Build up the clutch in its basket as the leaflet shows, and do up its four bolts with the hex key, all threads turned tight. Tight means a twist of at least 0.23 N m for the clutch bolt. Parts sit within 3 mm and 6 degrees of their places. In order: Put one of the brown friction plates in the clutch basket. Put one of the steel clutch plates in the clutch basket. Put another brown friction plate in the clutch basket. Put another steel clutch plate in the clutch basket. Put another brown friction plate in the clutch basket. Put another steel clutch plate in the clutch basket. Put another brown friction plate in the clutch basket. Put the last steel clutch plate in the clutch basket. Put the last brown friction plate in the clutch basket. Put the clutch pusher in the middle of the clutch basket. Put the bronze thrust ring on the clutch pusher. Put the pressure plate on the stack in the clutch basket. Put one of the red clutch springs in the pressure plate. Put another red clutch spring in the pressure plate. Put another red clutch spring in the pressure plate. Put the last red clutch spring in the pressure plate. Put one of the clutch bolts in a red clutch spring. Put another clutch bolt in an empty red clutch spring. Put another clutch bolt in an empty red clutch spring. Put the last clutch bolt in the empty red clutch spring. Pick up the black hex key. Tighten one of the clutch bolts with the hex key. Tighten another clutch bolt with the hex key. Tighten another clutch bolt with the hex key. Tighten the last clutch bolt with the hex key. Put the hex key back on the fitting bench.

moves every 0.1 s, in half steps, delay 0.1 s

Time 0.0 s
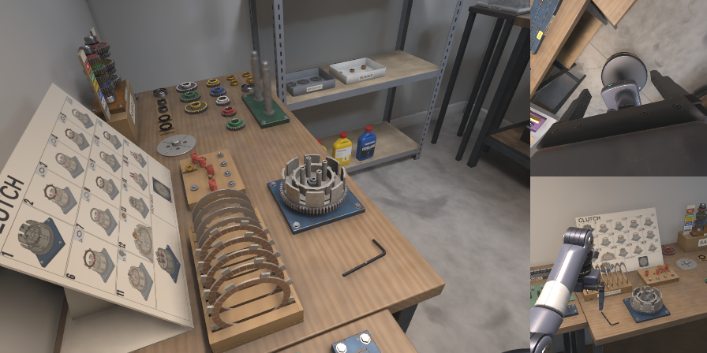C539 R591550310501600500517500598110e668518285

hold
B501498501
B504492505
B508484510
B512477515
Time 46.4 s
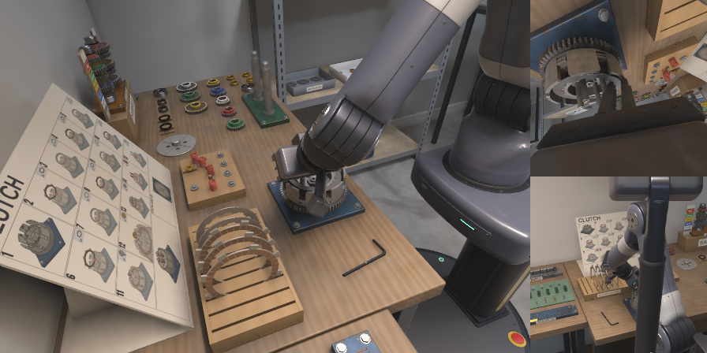C539 R508593369472575560405490469012e571483358

R497502499501500497500
hold
R497500499500500500510
R497498499498500501507
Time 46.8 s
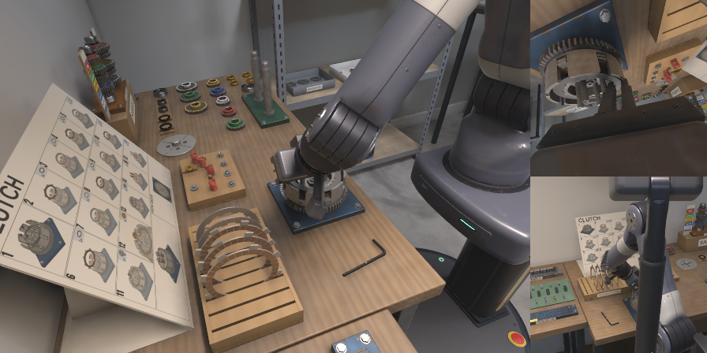C539 R508594369474575561405492469012e570483358

hold
hold
hold
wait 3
R501478502
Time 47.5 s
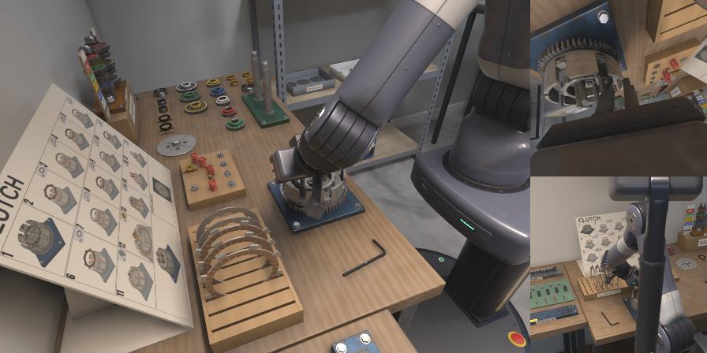C539 R508594369474575560405491469019e570483358

R499456498501500502513
R490448476500500504500
R476452447502500506500
R465458423502502511500
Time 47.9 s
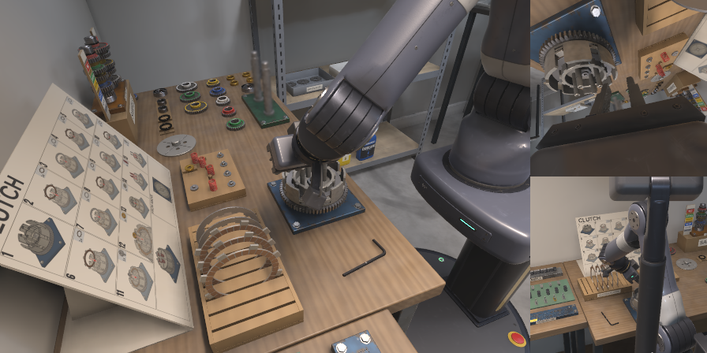C539 R505584363472574561406489469032e575481358

R459464408502502515500
R458468403502502515500
R457468402502502515500
R456466405501502513500
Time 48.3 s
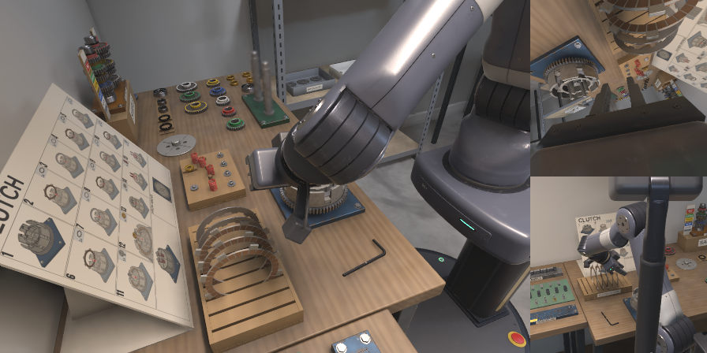C539 R496576342465570563407479470032e571486348

R458466406501500513500
R458466406502500515500
R456468405502502515500
R458480406502502515500
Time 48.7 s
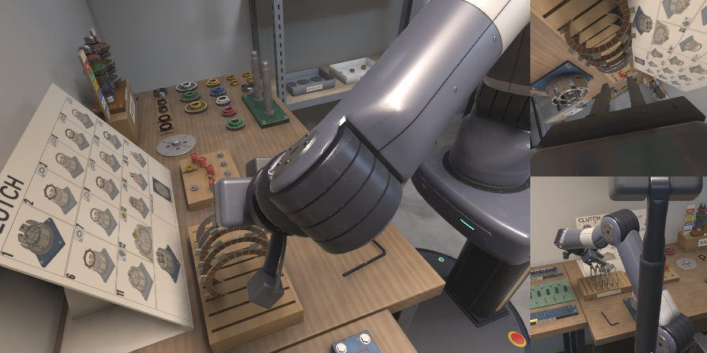C539 R486569321459565564409471471032e566495336

R461496411501500513500
R467530429500500512500
R474564448501500509500
R482582476502500506500
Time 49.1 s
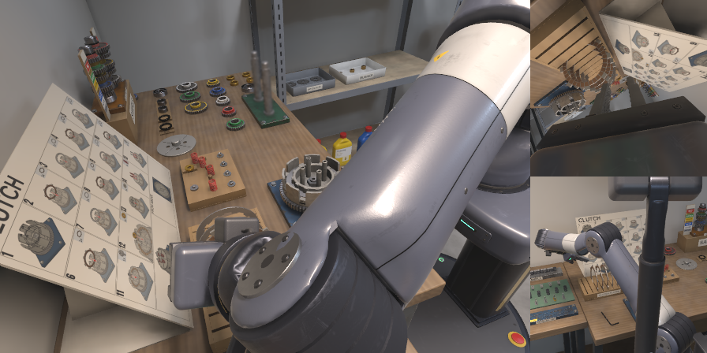C539 R479576305454560565411464472032e560510324

R489582497
R493564511
R497544511
R500520507
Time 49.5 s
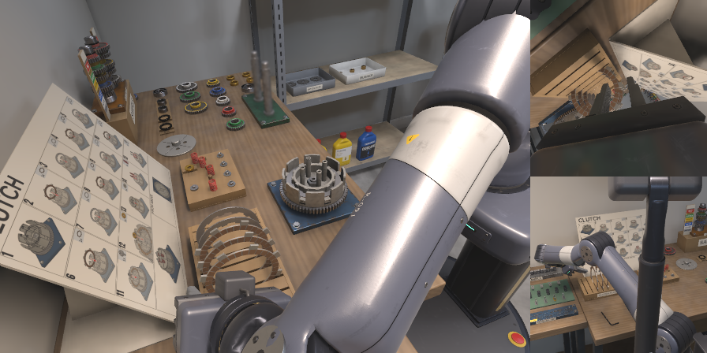C539 R477590305453559566412462471032e557517321

hold
hold
R501498502
hold
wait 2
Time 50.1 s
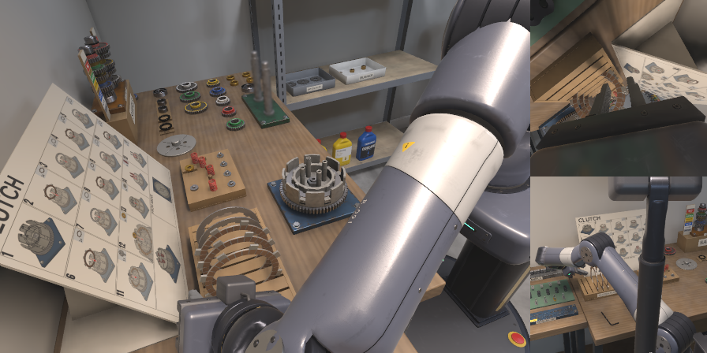C539 R477591305453559566412463471032e557518321

hold
hold
hold
R502498503
hold
hold
R502498503
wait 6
R497500514501500502495
R493500526
R492500529
R494498525
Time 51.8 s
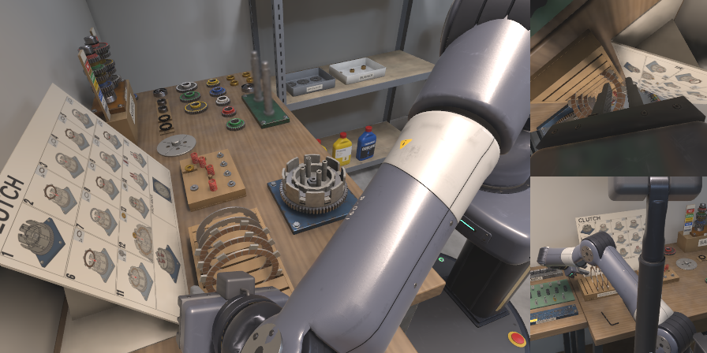C539 R476591308453559566412462471027e556516323

R497498514
hold
R502498503
R502498503498500501473
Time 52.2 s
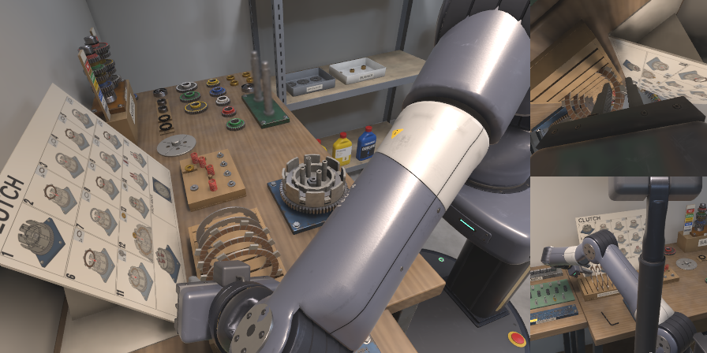C539 R475592310453559566412462471027e556516324

hold
hold
hold
hold
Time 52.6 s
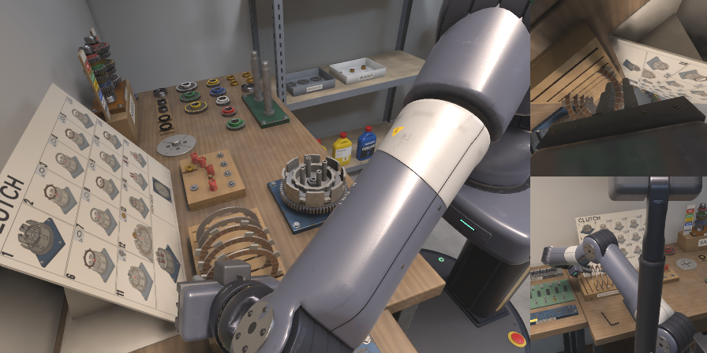C539 R475591310453559566412462471017e556515324

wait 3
R501476502
R502450503499500498500
R503428505492498495500
R505418508483496492500
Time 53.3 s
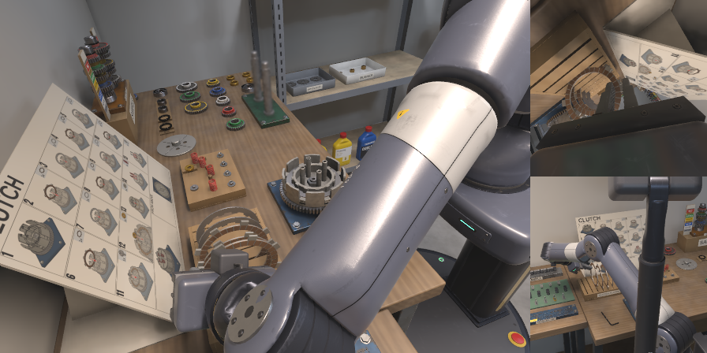C539 R475583311453561564412462471017e558510327

R509414511474494485500
R512412511467494481500
R513416513463492478500
R513424518463492478500
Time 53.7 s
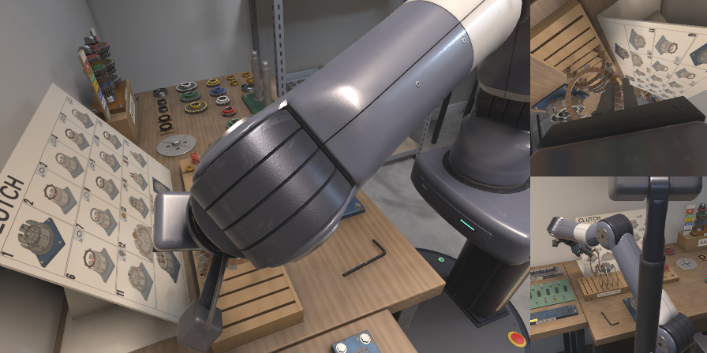C539 R477564312460580545409468475017e564495339

R518440524463492478500
R522456531463492478500
R528478544463492478500
R533500552461492480500
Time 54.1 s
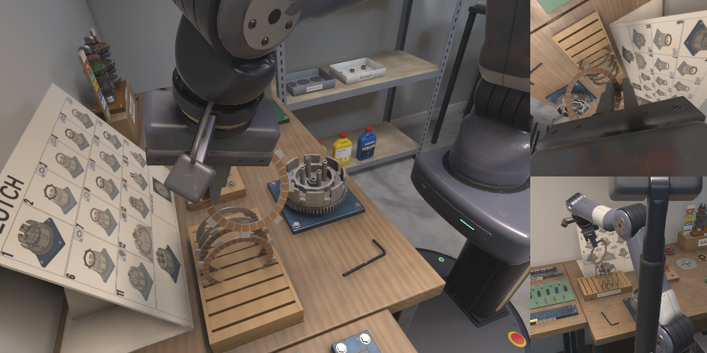C539 R482555319472594519406476477017e569485353

R537522562463492478500
R539538570463492478500
R542548575463492478500
R543550577463492478500
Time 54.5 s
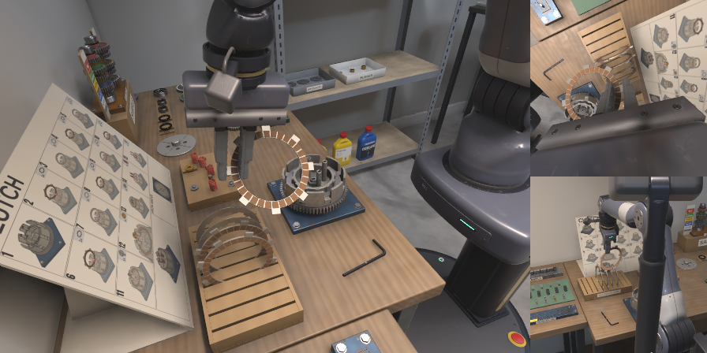C539 R490562333487599489404485477017e574479366

R542548575463492478500
R542548575463492478500
R542548575463490478500
R544546574465490477500
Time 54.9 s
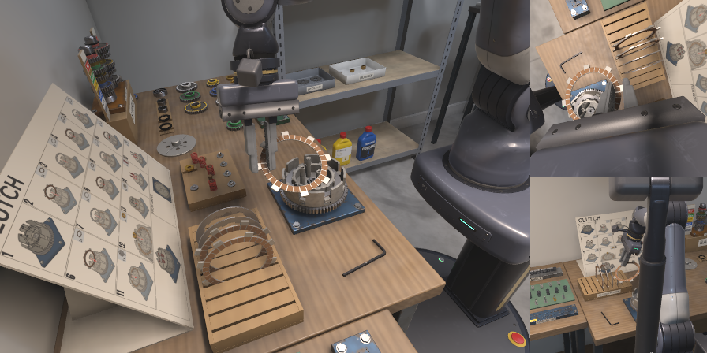C539 R499573350504592461404493474017e572479377

R541544573465490477500
R540544572466492479500
R531546554474494485500
R519546530486496492500
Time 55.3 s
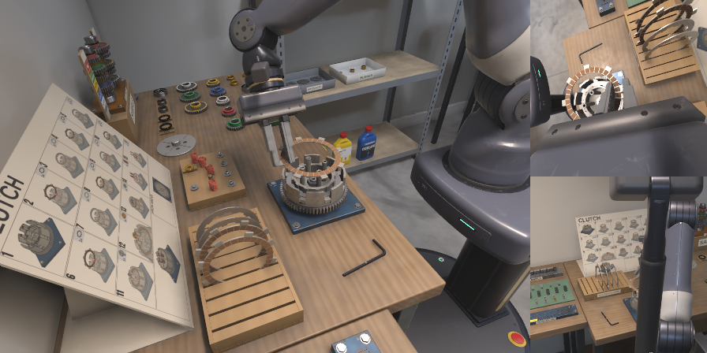C539 R507583364519578441405500470017e563485388

R509544514495498496500
R503540505
R503524501
hold
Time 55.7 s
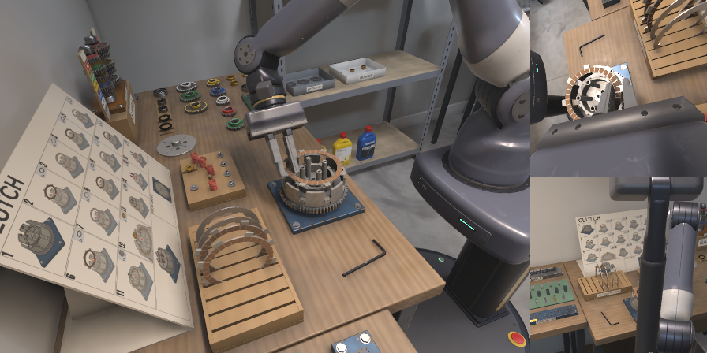C539 R508591365521576439405501469017e558489390

hold
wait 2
R502500499
R501500497
hold
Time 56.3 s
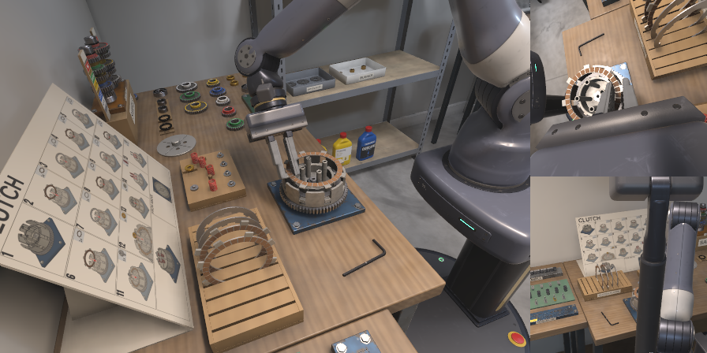C539 R508591365521577439405501469017e558489389

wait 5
R501500502
R501504502499498498500
R500506500
R502508499
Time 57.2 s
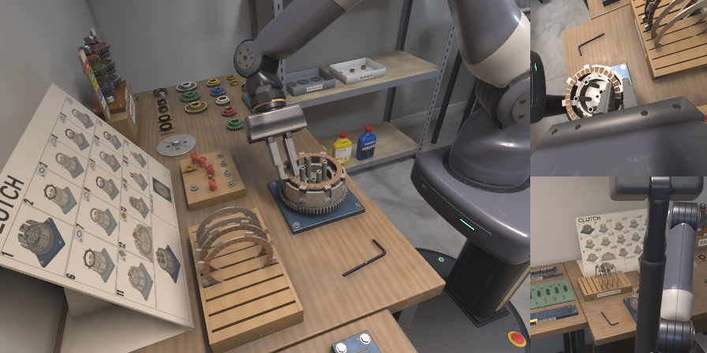C539 R508592365522576439405502468017e556490390

R503506501
R501506502
R501504502
hold
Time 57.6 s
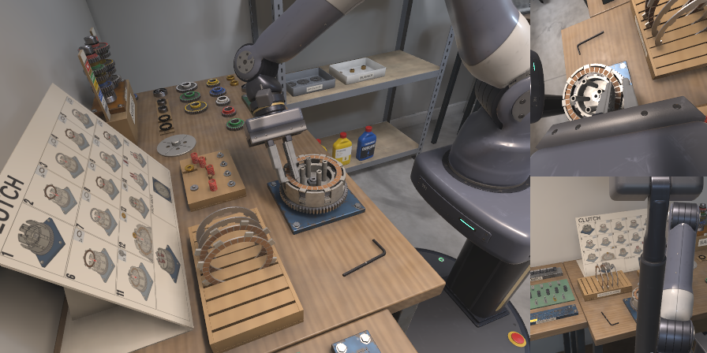C539 R508594365522576439405502468017e556490390

R502500499500500500510
R502500499500500500505
hold
hold
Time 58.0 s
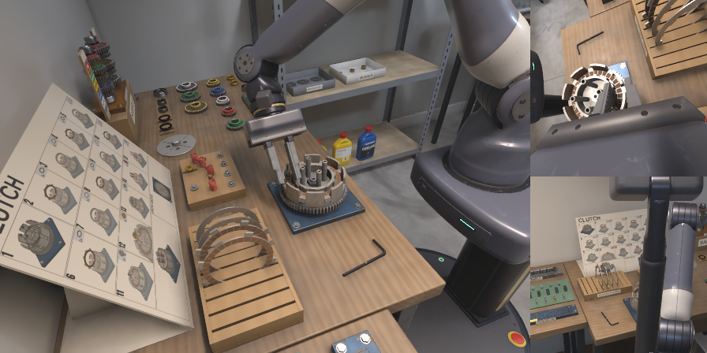C539 R508594365522576439405502468022e556490390

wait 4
R501478502
R497456499500500500505
R483446487499500498500
R462450474497500495500
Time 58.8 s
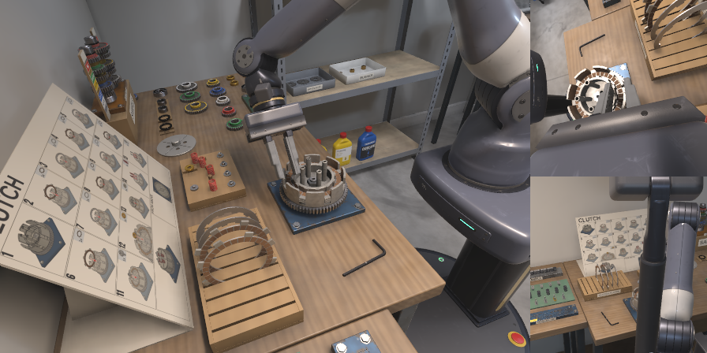C539 R507588365522576439405502468027e558488389

R442482463493500493500
R427516456493502493500
R422536452492502491500
R422538452492502491500
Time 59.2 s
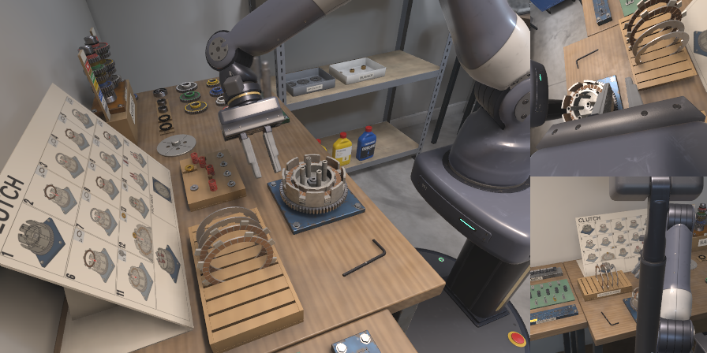C539 R494586357526573436405506469027e547498386

R422538452492502491500
R425536453495502492500
R429534455495502492500
R434530459494502494500
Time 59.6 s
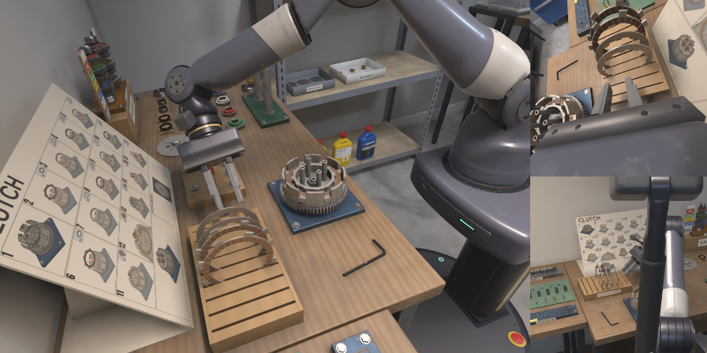C539 R477594346530567433406511469027e532517382

R449524468495502496500
R468514480496502498500
R485506491
hold
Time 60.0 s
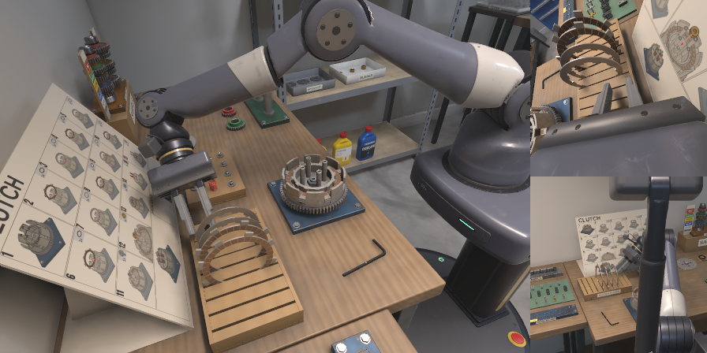C539 R467599340532564430406514469027e527529380

hold
hold
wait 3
R506500487499500498495
R509502473
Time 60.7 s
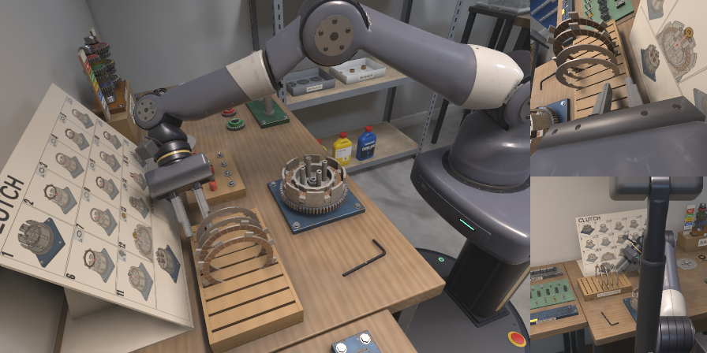C539 R467599340532564430406513469027e527529380

R510502470
R509500478
R507498489
R504498495
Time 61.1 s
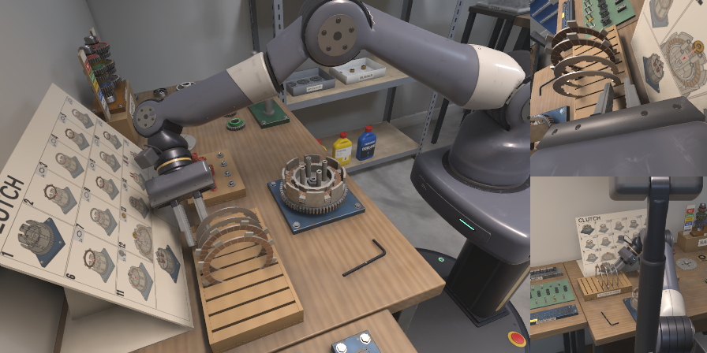C539 R469600334532564430406514469022e527527377

hold
R503500501498500501478
hold
R501498502500500500500
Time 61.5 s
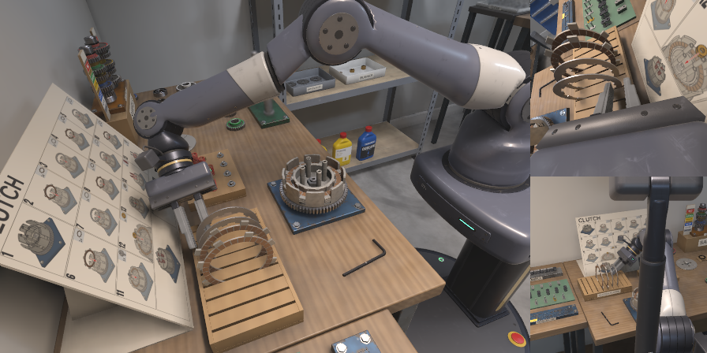C539 R469600334532563430406513469013e527527377

hold
hold
hold
R503474501
R504448502
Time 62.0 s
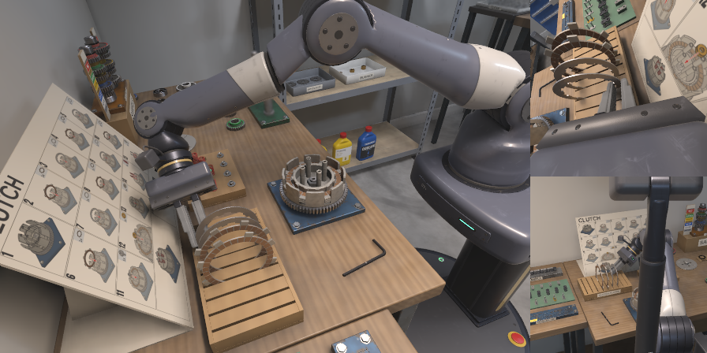C539 R469600334532563430406514469012e528526377

R513428509510500505500
R523422518522500509500
R535420525533498515500
R541430531539498518500
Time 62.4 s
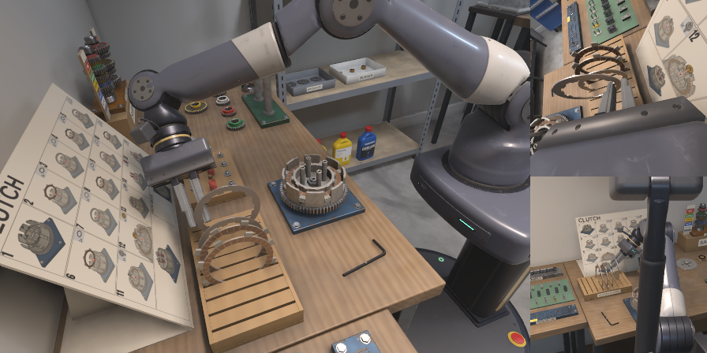C539 R472584337529572437405512471012e537509376

R541444535542498518500
R542456537543500520500
R542472537543500520500
R543484539543498520500
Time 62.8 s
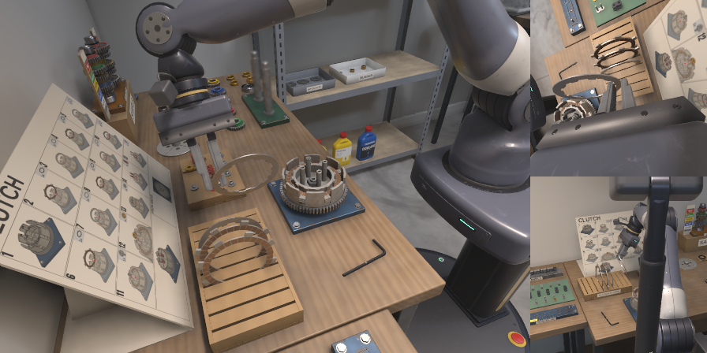C539 R480573344517592463404507473012e553492373

R541496538542498518500
R540504537542500518500
R541510538543500520500
R542514537542500521500
